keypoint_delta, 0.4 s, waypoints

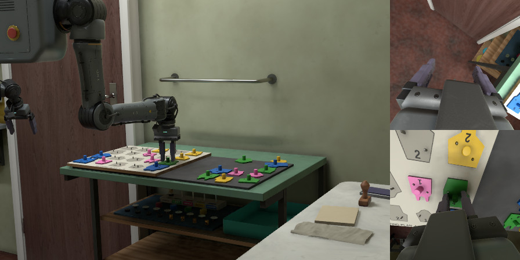R -120 459 2187, 0 100 0, 98 0 -22, 30. L -757 372 2448, 6 91 42, 99 0 -14, 94. Base. Camera 503, 0 16 99, 100 3 0

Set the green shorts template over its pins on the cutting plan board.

R524481484502499508498499494 L500500501501500497501500499 B500500500
